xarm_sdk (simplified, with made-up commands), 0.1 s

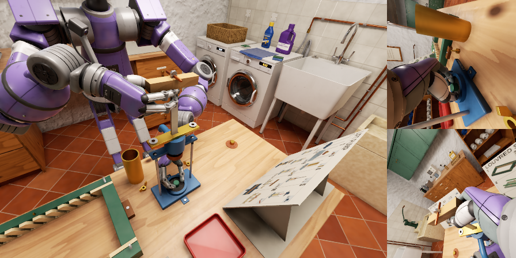R 571 6 389, 4 97 -22, 97 -9 -24, 0, tips 11 39 123, 23 51 125, 6 55 125, -10 43 55. L 567 13 40, 67 1 -74, -1 100 0, 29, tips 15 -25 125, 21 -69 125, 4 -68 126, -12 -69 121. Base. Camera 877 -166 572, -61 48 -63, 58 81 5
right.set_servo_cartesian([570.9, 6.3, 388.9, -132.1, -70.8, 38.3])
right.set_gripper_position(0)
right.move_thumb(11.5, 39.2, 123.4)
right.move_index(23.2, 51.0, 124.7)
right.move_middle(5.8, 55.3, 124.9)
right.move_ring(-10.1, 43.3, 55.3)
left.set_servo_cartesian([566.6, 12.7, 39.7, -180.0, 42.0, -179.3])
left.set_gripper_position(256)
left.move_thumb(14.9, -24.7, 124.6)
left.move_index(20.7, -68.7, 125.4)
left.move_middle(4.1, -68.4, 125.6)
left.move_ring(-12.3, -69.1, 121.2)
base.move(0.0, 0.0, 0.0)

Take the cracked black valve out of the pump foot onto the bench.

right.set_servo_cartesian([569.9, 5.9, 392.3, -131.8, -70.7, 38.1])
right.move_thumb(30.1, 79.5, 97.3)
right.move_index(18.1, 30.9, 113.8)
right.move_middle(4.5, 30.4, 107.2)
right.move_ring(-10.1, 42.9, 55.6)
left.set_servo_cartesian([565.3, 12.7, 40.1, -180.0, 42.1, -179.4])
left.set_gripper_position(230)
left.move_thumb(14.9, -27.3, 124.5)
left.move_index(20.7, -66.1, 125.4)
left.move_middle(4.1, -65.4, 125.6)
left.move_ring(-12.3, -67.0, 121.3)
base.move(0.1, 0.0, 0.0)
